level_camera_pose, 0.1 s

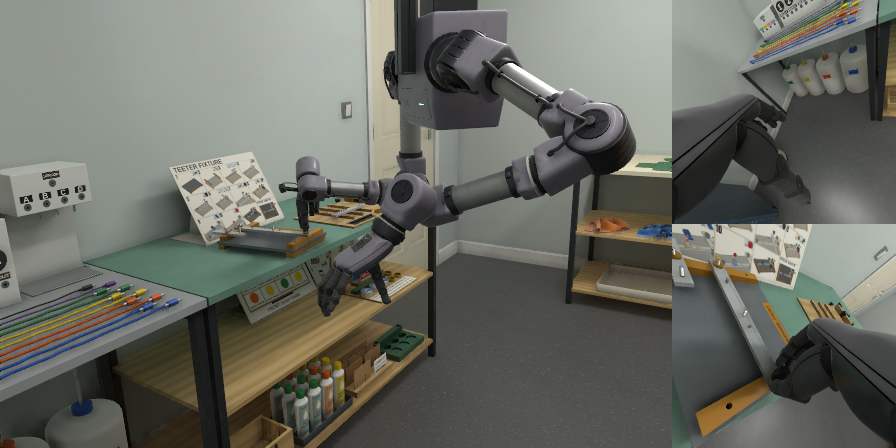R -124 462 1728, 0 100 0, -13 0 99, 21, tips 15 28 125, 22 63 126, 5 65 125, -12 43 55, -28 40 51. L 20 408 957, 0 100 0, 99 0 16, 96, tips 15 12 123, 26 -105 124, 5 -106 125, -16 -106 122, -40 -102 103. Base. Camera 541, -1 26 97, 100 4 0
R469616682500600500487500599021t500500500i500500500m500500500r500500500l500500500 L505602489500600500599500516096t500500500i500500500m500500500r500500500l500500500 B500500500

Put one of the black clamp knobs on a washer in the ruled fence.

R469616682500600500458500591026t500496500i500504500m500504500
